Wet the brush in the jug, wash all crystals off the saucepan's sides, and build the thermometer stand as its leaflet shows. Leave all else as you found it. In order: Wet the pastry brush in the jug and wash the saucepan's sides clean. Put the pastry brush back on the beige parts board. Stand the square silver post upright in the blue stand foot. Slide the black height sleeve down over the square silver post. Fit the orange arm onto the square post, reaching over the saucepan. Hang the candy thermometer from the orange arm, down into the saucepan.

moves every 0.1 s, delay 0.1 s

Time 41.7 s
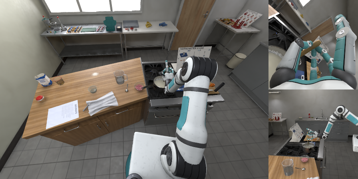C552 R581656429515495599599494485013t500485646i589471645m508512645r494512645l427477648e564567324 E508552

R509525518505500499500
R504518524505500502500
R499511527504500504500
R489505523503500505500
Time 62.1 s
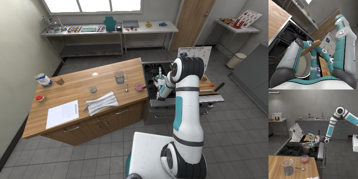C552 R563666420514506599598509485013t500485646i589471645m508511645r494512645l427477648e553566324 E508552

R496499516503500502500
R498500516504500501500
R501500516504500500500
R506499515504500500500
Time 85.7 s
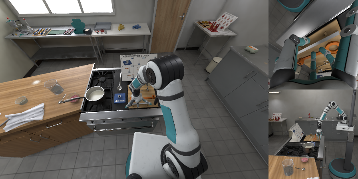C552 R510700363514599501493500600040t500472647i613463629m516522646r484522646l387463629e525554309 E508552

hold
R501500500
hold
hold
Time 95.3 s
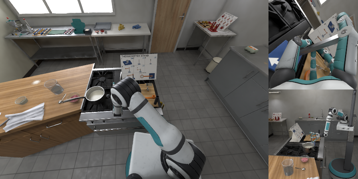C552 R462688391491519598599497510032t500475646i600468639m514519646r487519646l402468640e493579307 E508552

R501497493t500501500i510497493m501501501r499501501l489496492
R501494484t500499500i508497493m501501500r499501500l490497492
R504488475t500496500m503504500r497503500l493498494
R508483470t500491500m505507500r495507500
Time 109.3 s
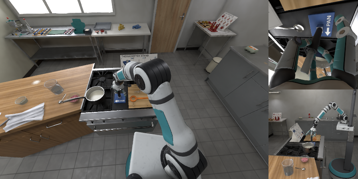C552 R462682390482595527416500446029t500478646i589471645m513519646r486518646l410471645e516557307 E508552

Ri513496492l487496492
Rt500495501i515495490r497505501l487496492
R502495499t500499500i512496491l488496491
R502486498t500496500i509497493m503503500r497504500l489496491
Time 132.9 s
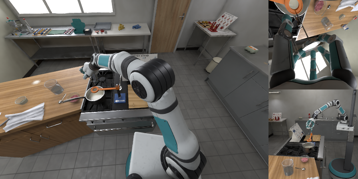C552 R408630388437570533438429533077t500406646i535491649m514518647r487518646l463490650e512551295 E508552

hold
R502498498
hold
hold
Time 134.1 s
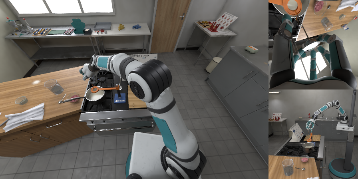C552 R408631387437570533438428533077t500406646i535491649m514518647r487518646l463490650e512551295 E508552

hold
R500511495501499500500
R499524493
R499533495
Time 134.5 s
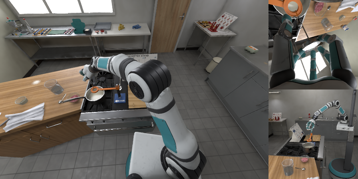C552 R407636386436570533438428532077t500406646i535491649m514518647r487518646l463490650e511552296 E508552

R500536497
R501540498
R501539499
R502536499
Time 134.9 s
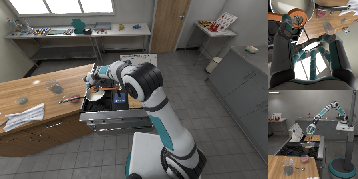C552 R407653386436570533438428532077t500406646i535491649m514518647r487518646l463490650e507558300 E508552

R503532499501499499500
R504527500
R504520501500500499500
R503510500
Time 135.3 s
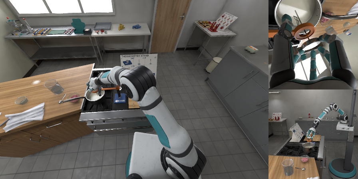C552 R408666387437570533437429531077t500406646i535491649m514518647r487518646l463490650e504563304 E508552

hold
R501499498
hold
hold
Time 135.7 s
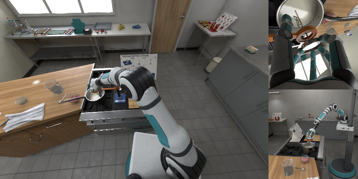C552 R408667387437571533437429531077t500406646i535491649m514518647r487518646l463490650e504564304 E508552

hold
R501503498500500499500
R502508498
R502510498501501499500
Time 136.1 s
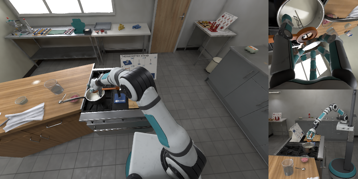C552 R408669387438571533436430531077t500406646i535491649m514518647r487518646l463490650e503565305 E508552

R502508499
R501504498500500500500
hold
hold
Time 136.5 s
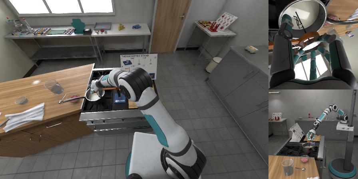C552 R408672387439572534436430531077t500406646i535491649m514518647r487518646l463490650e502566305 E508552

Ri510497500m504506499r496506499l489497500
Ri515495502m504506500r496506500l485495502
Ri515495502m509512504r491512504l485495502
Ri515495501m509512504r491512504l485494501
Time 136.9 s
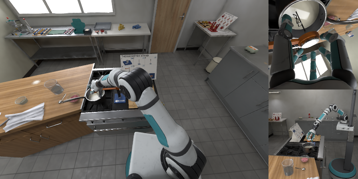C552 R408672387439572534436430531087t500406646i546487651m518524647r482524647l451486651e502566305 E508552

Ri515494500m509513503r491512503l485494500
Ri515494499m509513502r491513502l485494499
Ri515494499m509513502r491513502l485494498
Ri515494498m509513501r491513501l485494497
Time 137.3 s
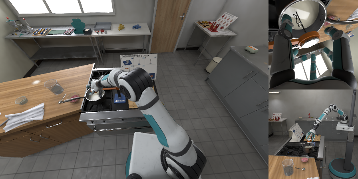C552 R408672387439572534436430531112t500406646i563481651m529539651r471539651l435480651e502566305 E508552

Ri513495498m509513500r491513500l487495497
Ri511496498m509513499r491513499l490496498
Ri509497498m510513498r491513498l493497498
Rt500501500i507497499m510513498r490513498l494498499
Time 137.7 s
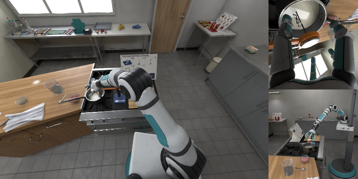C552 R408672387439572534436430531136t500406646i577475649m539554651r461554651l422474648e502566305 E508552

R502497498t500505501i507497498m513517496r487518496l494498499
R505487497t500503501i506498499m510515497r489515497l494498499
R508476495t500502500m507510497r493510497
R511467491
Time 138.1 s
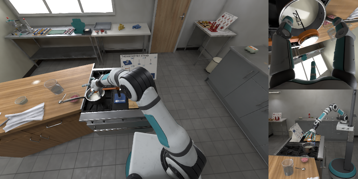C552 R409667386439571534436430531158t500409647i585472647m552572647r448571647l414472647e504562303 E508552

R512463489
R515460485
R519460481498500499500
R525464477496500496500
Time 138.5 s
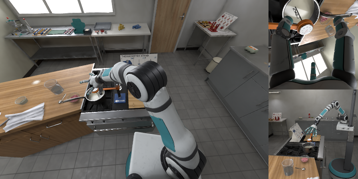C552 R415650380439572533436431532158t500410646i586472647m553573646r447573646l414472647e512550295 E508552

R531471475494500493500
R536477474492500492500
R537482475492500491500
R532486479493500491500
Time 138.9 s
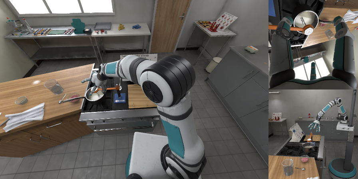C552 R430639369447581525428442538158t500410646i586472647m553573646r447573646l414472647e522540285 E508552

R524489484494500493500
R514494490
hold
hold
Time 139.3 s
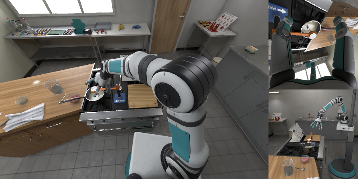C552 R436637365452585521425448541158t500410646i586472647m553573646r447573646l414472647e526538282 E508552

hold
hold
hold
hold
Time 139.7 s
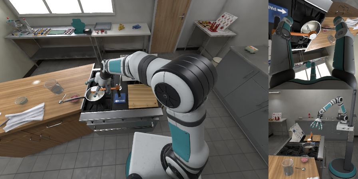C552 R436637365453586521425448541158t500410646i586472647m553573646r447573646l414472647e526538282 E508552

hold
hold
hold
hold
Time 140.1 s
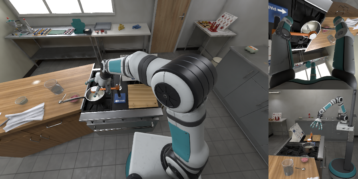C552 R436637365453586521425448541158t500410646i586472647m553573646r447573646l414472647e526538282 E508552

hold
hold
hold
hold
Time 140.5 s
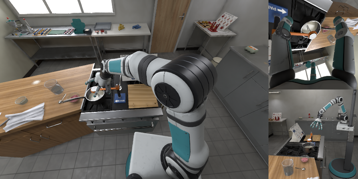C552 R436637365453586521425448541158t500410646i586472647m553573646r447573646l414472647e526538282 E508552

hold
hold
hold
hold
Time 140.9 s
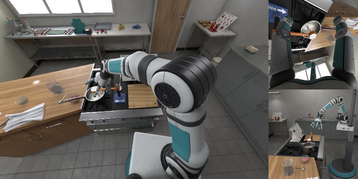C552 R436637365453586521425448541158t500410646i586472647m553573646r447573646l414472647e526538282 E508552

done
